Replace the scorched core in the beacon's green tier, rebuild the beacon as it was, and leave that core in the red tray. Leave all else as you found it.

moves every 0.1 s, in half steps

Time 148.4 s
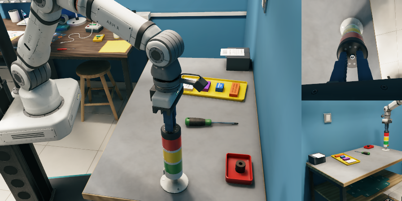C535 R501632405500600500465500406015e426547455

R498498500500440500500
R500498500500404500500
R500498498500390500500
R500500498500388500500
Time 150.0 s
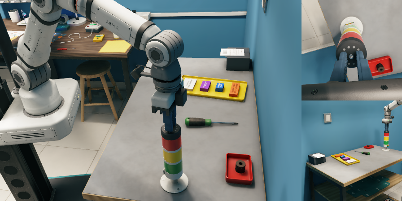C535 R501632405500600500530500595015e426547455

R498500500498388500500
R500500500498388500500
R500500500500386502500
R500500500500386502500
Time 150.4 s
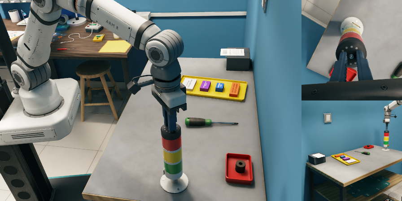C535 R501632405500600500449500586015e426547455

R500500500500388500500
R500498500500388500500
R500498500498388500500
R500500500498388500500
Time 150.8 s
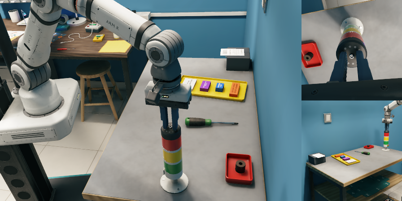C535 R501632405500600500402500520015e426547455

R500502500500388500500
R500502500500386500500
R500502500500386500500
R500500500500404500500
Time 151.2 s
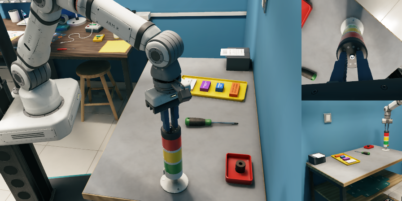C535 R501632405500600500419500442015e426547455

R498502500500448500500
hold
R500502500
hold
hold
